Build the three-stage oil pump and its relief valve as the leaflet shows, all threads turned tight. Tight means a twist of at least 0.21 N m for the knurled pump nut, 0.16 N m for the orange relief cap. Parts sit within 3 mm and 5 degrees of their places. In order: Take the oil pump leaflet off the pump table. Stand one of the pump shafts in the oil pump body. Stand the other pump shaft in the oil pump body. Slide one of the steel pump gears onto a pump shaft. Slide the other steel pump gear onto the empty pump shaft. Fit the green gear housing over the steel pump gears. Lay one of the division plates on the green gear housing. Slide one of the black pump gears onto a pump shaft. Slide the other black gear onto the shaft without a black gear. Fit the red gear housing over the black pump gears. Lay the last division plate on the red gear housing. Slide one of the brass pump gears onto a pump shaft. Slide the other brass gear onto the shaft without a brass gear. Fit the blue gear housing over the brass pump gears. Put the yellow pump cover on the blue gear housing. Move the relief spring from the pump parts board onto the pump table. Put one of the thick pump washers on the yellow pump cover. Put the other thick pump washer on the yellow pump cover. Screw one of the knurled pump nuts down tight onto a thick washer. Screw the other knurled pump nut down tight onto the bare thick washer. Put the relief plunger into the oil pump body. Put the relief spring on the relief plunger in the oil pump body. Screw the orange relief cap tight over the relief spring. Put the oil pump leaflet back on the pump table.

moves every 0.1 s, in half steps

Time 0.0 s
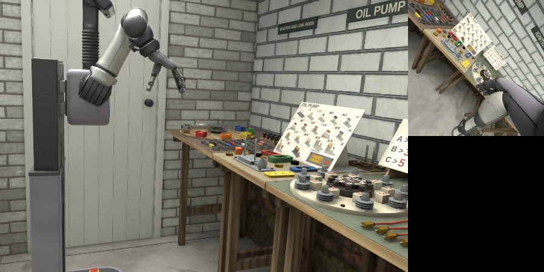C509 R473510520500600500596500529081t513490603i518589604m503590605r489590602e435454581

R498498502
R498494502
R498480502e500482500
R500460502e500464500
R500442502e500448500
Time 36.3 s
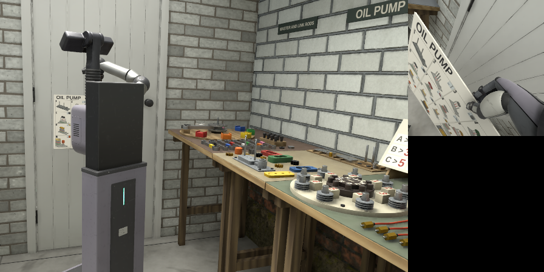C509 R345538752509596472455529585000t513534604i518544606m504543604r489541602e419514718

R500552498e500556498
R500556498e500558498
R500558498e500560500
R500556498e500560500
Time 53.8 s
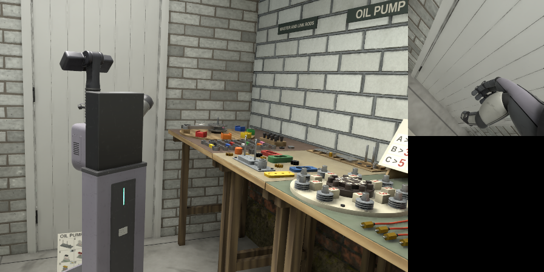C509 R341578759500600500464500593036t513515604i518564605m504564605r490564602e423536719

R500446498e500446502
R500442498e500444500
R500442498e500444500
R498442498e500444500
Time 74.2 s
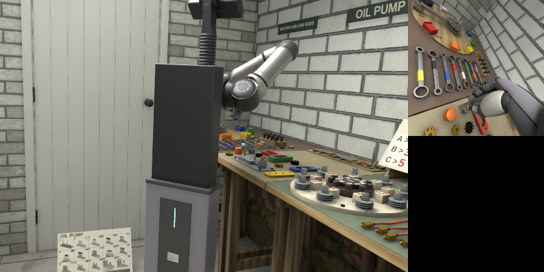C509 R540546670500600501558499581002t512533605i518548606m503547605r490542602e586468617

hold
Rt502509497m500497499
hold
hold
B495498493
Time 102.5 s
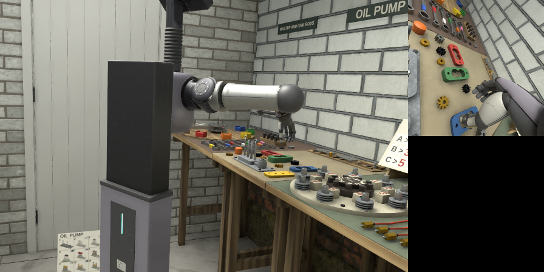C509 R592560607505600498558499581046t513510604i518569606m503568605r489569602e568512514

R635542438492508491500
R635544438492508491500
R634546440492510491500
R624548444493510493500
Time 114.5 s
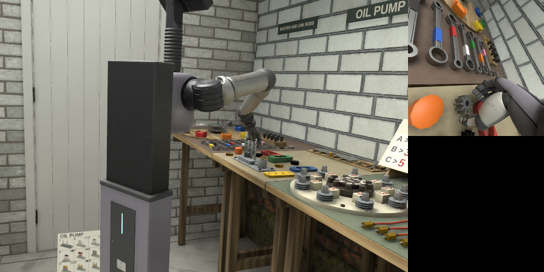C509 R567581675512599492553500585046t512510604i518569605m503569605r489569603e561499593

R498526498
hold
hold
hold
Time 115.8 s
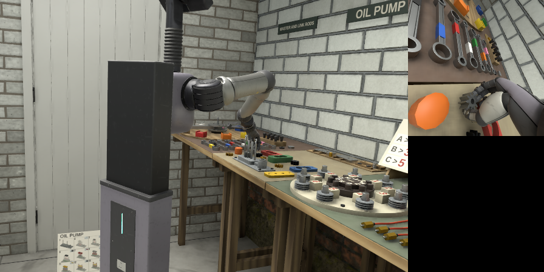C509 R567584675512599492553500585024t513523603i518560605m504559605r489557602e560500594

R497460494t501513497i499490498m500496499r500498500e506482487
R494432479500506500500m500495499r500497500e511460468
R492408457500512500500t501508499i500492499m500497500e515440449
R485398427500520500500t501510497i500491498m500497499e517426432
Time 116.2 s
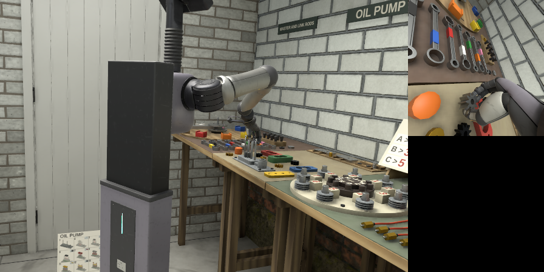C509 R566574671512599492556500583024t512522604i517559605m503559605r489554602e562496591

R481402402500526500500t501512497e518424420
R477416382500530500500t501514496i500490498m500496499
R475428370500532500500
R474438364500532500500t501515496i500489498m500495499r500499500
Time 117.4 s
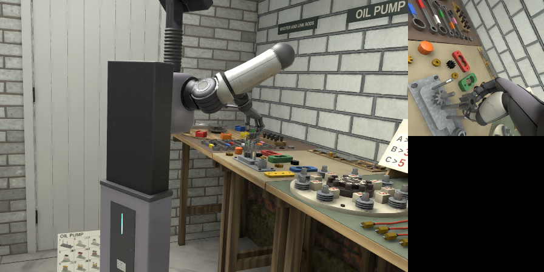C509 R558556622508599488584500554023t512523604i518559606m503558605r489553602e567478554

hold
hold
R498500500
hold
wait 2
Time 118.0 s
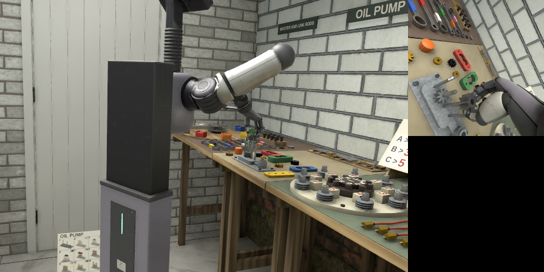C509 R558557621508599488584500554023t512523604i518559606m503558605r489553602e567479555

hold
hold
R498506498504506501500
R498514498508508501500
R500522498508508501500
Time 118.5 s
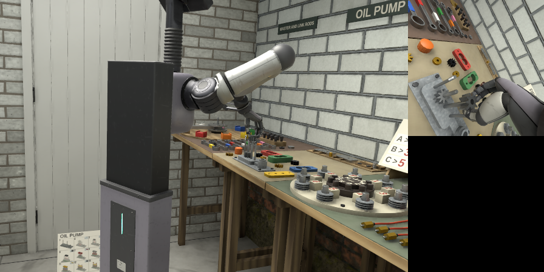C509 R558558621507599489585499552023t512523604i518559606m503558605r489553602e568479555

R498530500
R498546500
R496558501t503515496i499489497
R498562500e510530535
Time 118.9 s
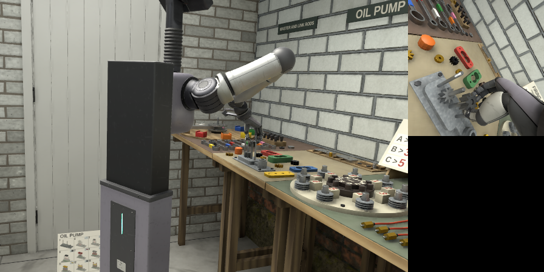C509 R558566621507599491586498550023t512523604i518559606m503558605r489553602e569481558

R498558500e511532530
R498552500
R498546500
R498540500
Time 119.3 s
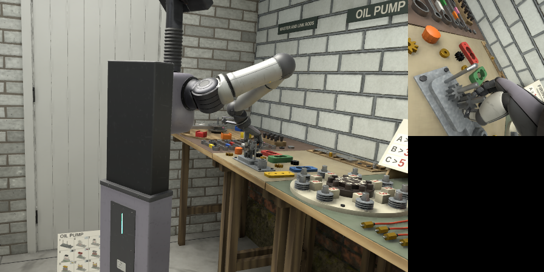C509 R558574621507599491586498550023t513522604i517558606m503558605r489553602e570486562

R498536500
hold
R496512501
R496504501
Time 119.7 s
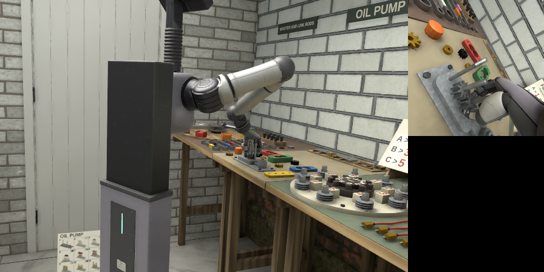C509 R558578621507599491586498550023t513522604i517558606m503558605r489553602e571488565

Rt500515496
hold
hold
Rt501508498i500495499m500498499
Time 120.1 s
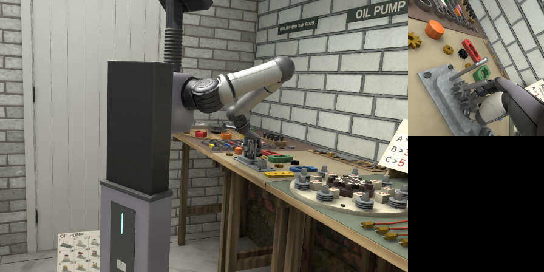C509 R558578621507599491586498550023t512522604i517558606m503558605r489553602e571488565

Rt501500500i500501500m500499500
Rt501499500i500502500m500501500r500502500
Rt501497500i500502500m500503500r500503500
Rt500496500i500503500m500504500r500505500
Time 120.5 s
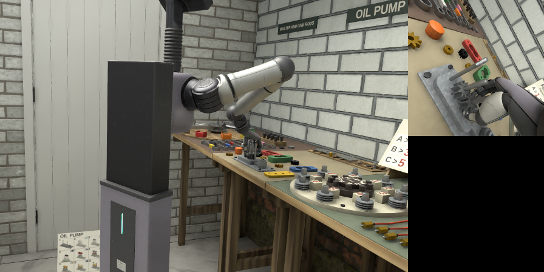C509 R558578621507599491586498550027t513520604i518561606m503560605r489555602e571488565

Rt500491500i500507500m500508500r500511500
Rt500484500i500515499m500515500r500518501
Rt500484500i500514499m500514500
Rt500489500r500512500
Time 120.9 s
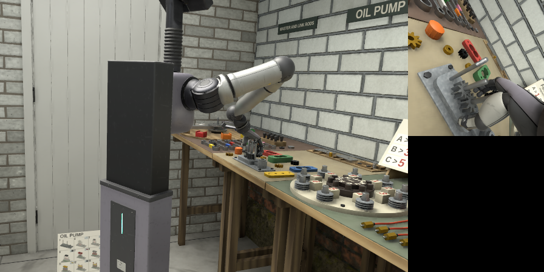C509 R558578621507599491586498550055t513506605i518574605m503573605r489571603e571488565

Ri500503500
hold
hold
R498490500r500501500
R498474500
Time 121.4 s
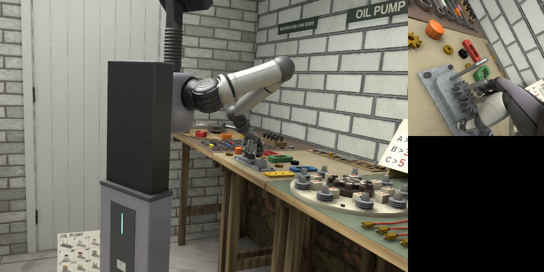C509 R558578621507599491586498550064t513501604i518577605m503577605r489577602e571488565

R498446500
R498414500
R503400504
R512404508e487464447
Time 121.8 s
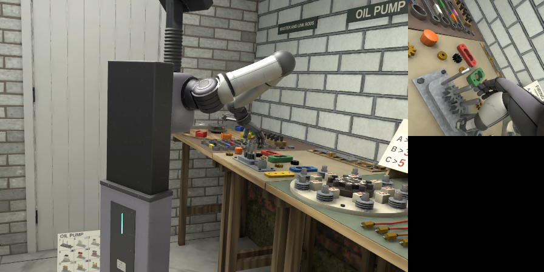C509 R559568621507599492586498550064t513501604i518577605m503577605r489578602e569483559

R522424512500508500500e490476465
R531450517502522500500e493486493
R536474520504536499500e493492519
R536490522504546497500e496498535
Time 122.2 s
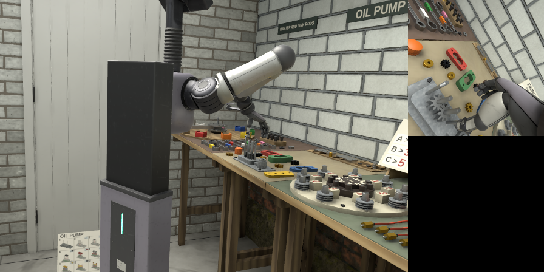C509 R563558623506599492590498543064t513501604i518577605m503577605r489578602e568480556

R536502522504550497500e495502543
R536508520506550497500
R536512520506550499500
R536514520506550499500
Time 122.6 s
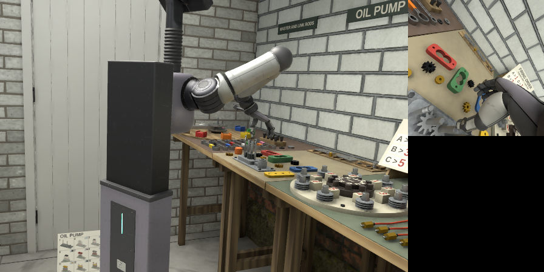C509 R569559626505600493598496518064t513501604i518577605m503577605r489578602e567480563

R536516520506550499500
R536518520506550497500
R534520518506550497500
R534518518506550497500e499524543
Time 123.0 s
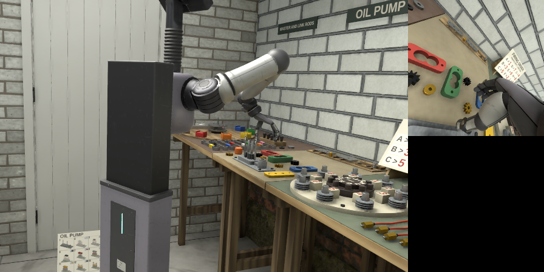C509 R574562630504600495599496491064t513501604i518577605m503577605r489578602e566482570

R534518518506550499500e501528540
R534520518506550499500e501532540
R533520516506550499500
R534520518506550499500
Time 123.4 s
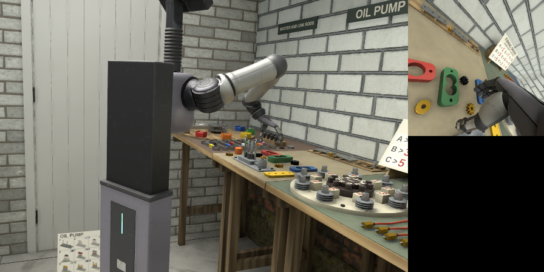C509 R580565632503600497593496464064t513501604i518577605m503577605r489578602e566487576

R534520518506550497500
R534520518506550497500
R531520517506550497500
R531520517506550499500
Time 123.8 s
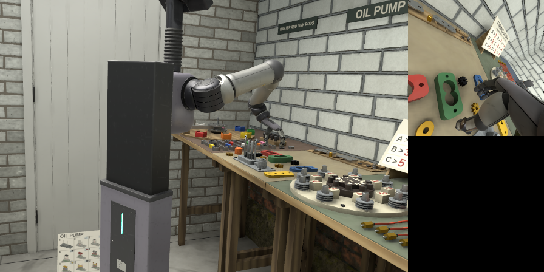C509 R586569635503600499580497441064t513501604i518577605m503577605r489578602e565491583

R531520517506550499500
R532522519506550499500e492548538
R532522519506550499500
R531524517506550499500
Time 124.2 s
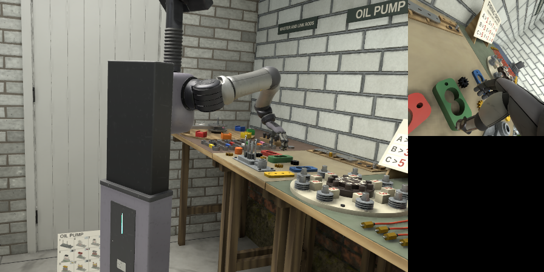C509 R591572638503600501562498421064t513501604i518577605m503577605r489578602e564498589

R527524514506544497500
R520524511504534497500
R512520508502522498500
R507512503502512500500
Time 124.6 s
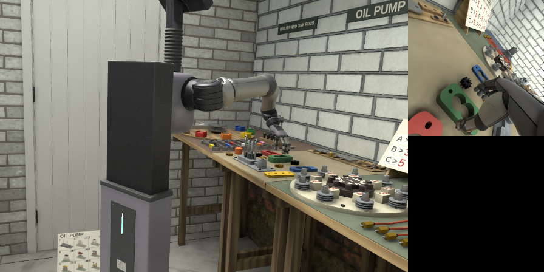C509 R595576640504600502544500410064t513501604i518577605m503577605r489578602e562505594

hold
hold
hold
hold
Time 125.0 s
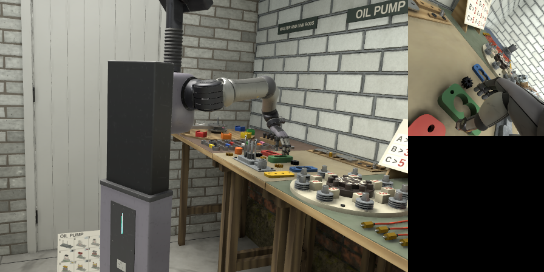C509 R595577640504600503542501409064t513501604i518577605m503577605r489578602e561506594

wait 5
R498514500
R496530501
R496540501498500498500
R496538501
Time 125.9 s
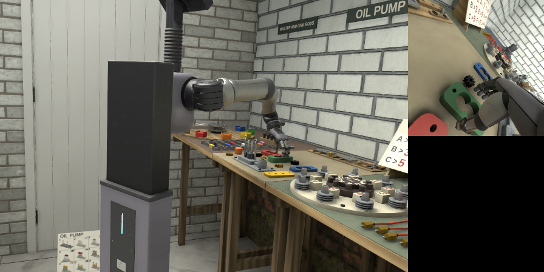C509 R595580641504600502542500409064t513501604i518577605m503577605r489578602e561508595

hold
R498512498
hold
R498500498
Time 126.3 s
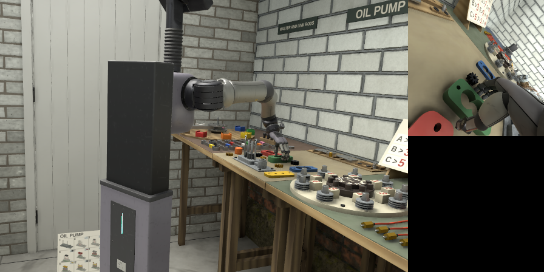C509 R595584641505600502542499409064t513501604i518577605m503577605r489578602e560510596

hold
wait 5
Rt500509500i500491500m500492500r500492500
Rt500512500i500487500m500488500r500488500
Rt500505500i500497500m500495500r500494500
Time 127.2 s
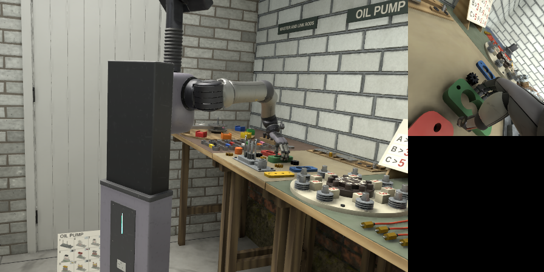C509 R595584641505600502542499409055t513505605i518572605m503573605r489573602e560510596

Rt500505500i500498500r500496500
R496496499t501516498i500494499m500499499
Rt502526496i500487499m500495499r500497499
R498488498r500496499
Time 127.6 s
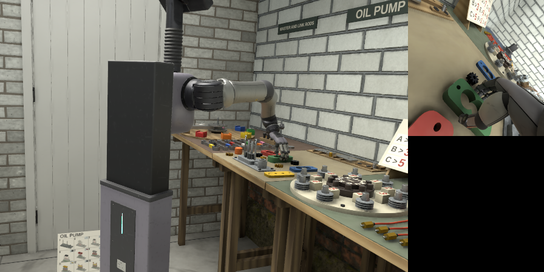C509 R595584640505600502542499409047t513510604i518569605m503570605r489569602e560510596

R498470498t501527495i500483498m500491499
R493448497m500490498r501496500e508472488
R487426496t500526494e510458478
R481418493500494500500m501492498
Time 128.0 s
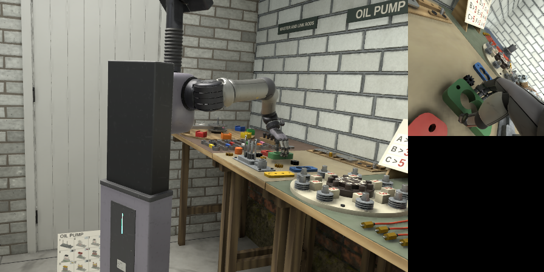C509 R595580640505600502542499409047t514510605i518569605m503569605r489569602e561506594

R476422492500480500500
R472434491500466500500
R470444489500456500500
R468450489500450500500
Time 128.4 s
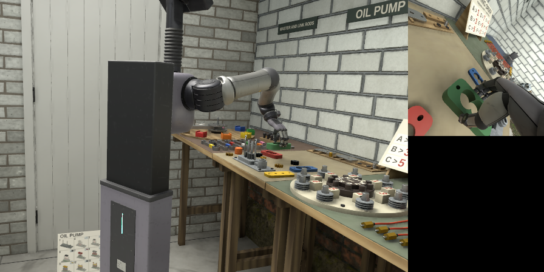C509 R591568639505600502554500416047t513510605i518569605m504569605r490569602e563497589

R463454488500448500500
R461456487500448500500e509452450
R457460485500448500500e509458448
R454462484500448502500e509464448
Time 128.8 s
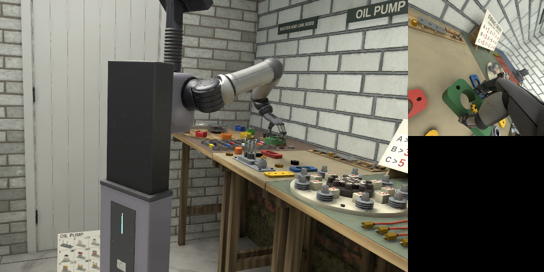C509 R586561637504600504575500434047t513510605i518569605m504569605r490569602e565489581

R453466484500448500500e507466450
R450470482500448500500
R450472482500448500500
R450474482498448500500
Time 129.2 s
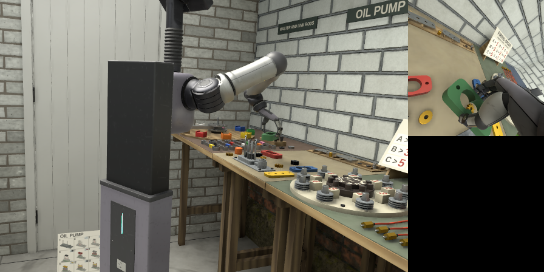C509 R579557635503600505591500458047t513510605i518569605m504569605r490569602e566483574

R450474482498448500500
R448476483498448500500
R448476481500448500500e505486448
R448478481500448500500
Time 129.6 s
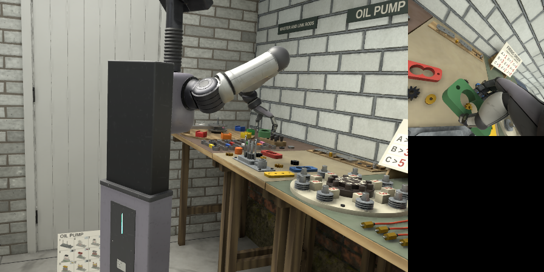C509 R572553632501600505599500484047t513510605i518569605m504569605r490569602e566480566

R448478481500448502500
R448480483500448502500
R446482483500448500500
R446486483500448500500
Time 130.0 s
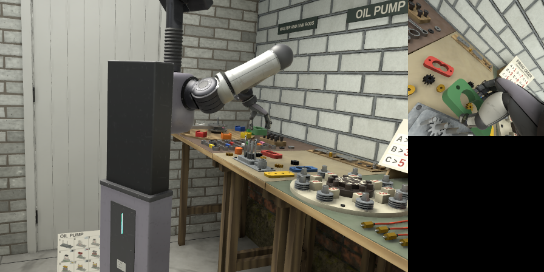C509 R564551629499600505599500512047t513510605i518569605m504569605r490569602e567479558

R446494483500450500500
R455502486500458500500e508512466
R465514488500472500500
R481518493
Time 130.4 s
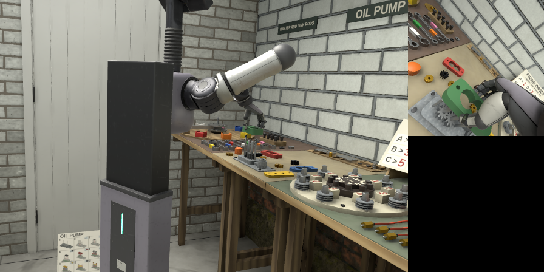C509 R557551626498600505594500535047t513510605i518569605m504569605r490569602e568479553

R489514498
hold
hold
hold
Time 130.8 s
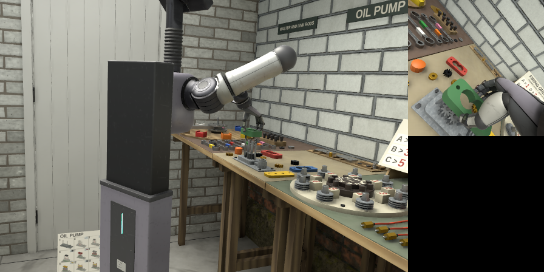C509 R556553626498600505593500537047t513510605i518569605m504569605r490569602e568480553

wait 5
R498504500500498500500
R500512498502496500500
R500522498
R500528498
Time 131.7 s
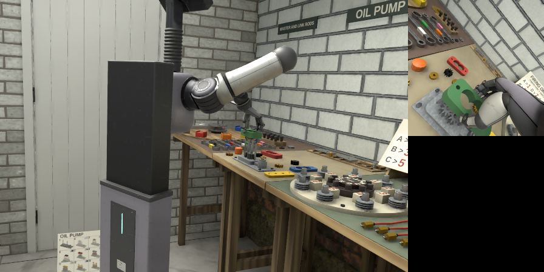C509 R556554626498600505592500538047t513510605i518569605m504569605r490569602e569481553

R498542500
R498556500
R498568500
R498572500
